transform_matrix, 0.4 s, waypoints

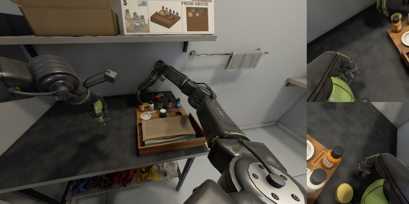R 598 -315 67, -1 1 -100, 36 93 0, 57, tips 15 11 125, 24 83 126, 7 83 126, -10 40 66, -22 39 60. L 438 -46 160, -16 -6 -99, -96 25 14, 46, tips 15 -16 124, 21 -77 125, 4 -78 125, -13 -78 122, -28 -80 109. Base. Head -33 35. Camera 96 -50 444, 68 -45 -58, -55 -84 0
right matrix: -0.932 0.362 -0.009 0.598 0.362 0.932 0.007 -0.315 0.011 0.003 -1.000 0.067; gripper: 0.057; thumb: 0.015 0.011 0.125; index: 0.024 0.083 0.126; middle: 0.007 0.083 0.126; ring: -0.010 0.040 0.066; little: -0.022 0.039 0.060
left matrix: -0.239 -0.958 -0.156 0.438 -0.966 0.251 -0.061 -0.046 0.098 0.136 -0.986 0.160; gripper: 0.046; thumb: 0.015 -0.016 0.124; index: 0.021 -0.077 0.125; middle: 0.004 -0.078 0.125; ring: -0.013 -0.078 0.122; little: -0.028 -0.080 0.109
base: 0.000 0.000 0.000
head: -0.580 0.618

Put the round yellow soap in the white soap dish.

right matrix: -0.925 0.379 -0.018 0.601 0.379 0.925 -0.007 -0.316 0.014 -0.013 -1.000 0.018; middle: 0.006 0.083 0.126; little: -0.021 0.039 0.060
left matrix: -0.239 -0.958 -0.156 0.439 -0.966 0.251 -0.062 -0.046 0.098 0.136 -0.986 0.160; index: 0.021 -0.078 0.125; ring: -0.013 -0.077 0.122; little: -0.028 -0.079 0.109
head: -0.578 0.618
